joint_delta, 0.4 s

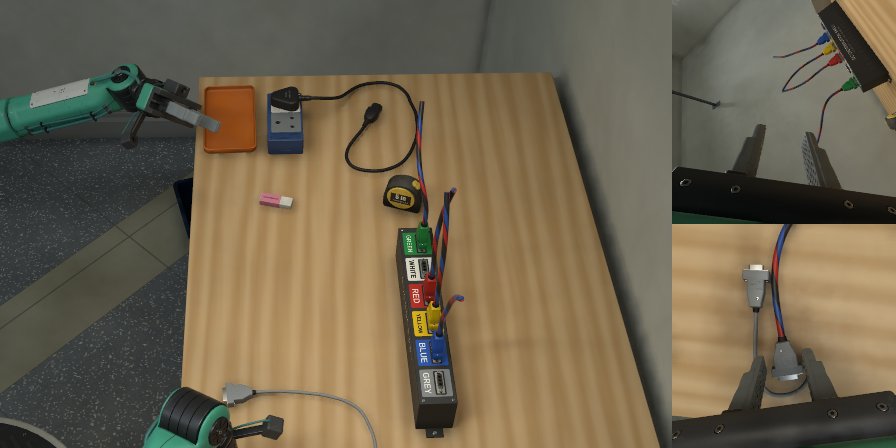R joints 118 107 -108 129 -101 91 -137, 379 -535 44, 23 -9 -97, -36 -93 0, 39. L joints 55 28 -45 89 -42 38 156, 681 6 195, 17 -96 21, 71 -3 -70, 40. Torso joints 514. Camera 27 -1163 1429, 42 51 -75, 79 -62 2

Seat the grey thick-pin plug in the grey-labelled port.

R498500455496469468517500 L499500500500500500499500
